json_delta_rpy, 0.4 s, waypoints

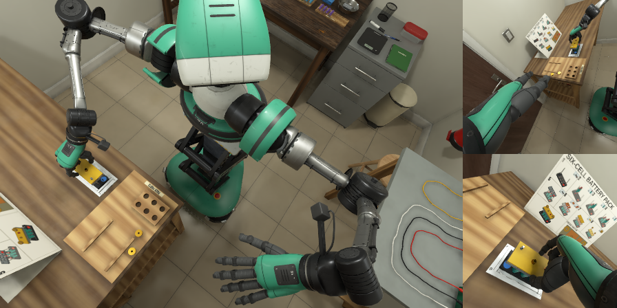R 473 -230 941, 0 -1 -100, 100 4 -1, 30, tips 15 17 124, 15 78 125, 7 45 62, -10 43 56, -22 41 51. L 342 387 1223, -17 -9 -98, -79 61 8, 49, tips 69 -87 87, 34 -146 93, 6 -157 98, -23 -147 95, -49 -123 82. Base. Camera 439 268 1798, -39 -15 -91, -62 77 14

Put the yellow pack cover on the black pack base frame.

{"right": {"position": {"x": -0.5, "y": -0.1, "z": -1.5}, "rotation": {"roll": 0.0, "pitch": 0.1, "yaw": 0.0}, "grip": 0.36, "thumb": {"thumb_x": 0.2, "thumb_y": -3.7, "thumb_z": 0.1}, "index": {"index_x": 0.0, "index_y": 2.5, "index_z": 0.1}, "middle": {"middle_x": 0.0, "middle_y": -0.4, "middle_z": 0.2}, "ring": {"ring_x": -0.1, "ring_y": 0.2, "ring_z": -0.1}, "little": {"little_x": 0.5, "little_y": -0.4, "little_z": 0.3}}, "left": {"position": {"x": 0.3, "y": 0.2, "z": -0.2}, "thumb": {"thumb_x": -0.2, "thumb_y": -0.7, "thumb_z": 0.1}, "middle": {"middle_x": -0.6, "middle_y": 0.0, "middle_z": -0.1}, "ring": {"ring_x": 0.3, "ring_y": -1.1, "ring_z": -2.0}, "little": {"little_x": 0.8, "little_y": -0.5, "little_z": 0.8}}}
